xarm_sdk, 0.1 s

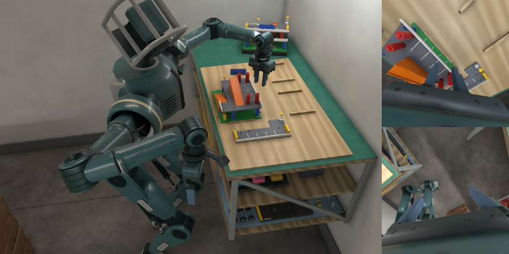R 287 -385 257, 0 0 -100, 0 -100 0, 110. L 437 338 149, 1 0 -100, 83 -56 0, 32. Base. Camera 446 -1041 1071, -18 73 -66, 98 21 -4
right.set_servo_cartesian([287.5, -385.1, 257.1, -179.9, 0.0, 0.0])
right.set_gripper_position(850)
left.set_servo_cartesian([436.9, 338.4, 149.1, 179.8, -0.4, 55.8])
left.set_gripper_position(246)
base.move(0.0, 0.0, 0.0)

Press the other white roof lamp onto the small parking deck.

right.set_servo_cartesian([287.3, -385.0, 257.2, -180.0, 0.0, 0.0])
left.set_servo_cartesian([387.1, 382.5, 157.2, 180.1, -0.2, 58.2])
base.move(0.0, -0.1, 0.0)
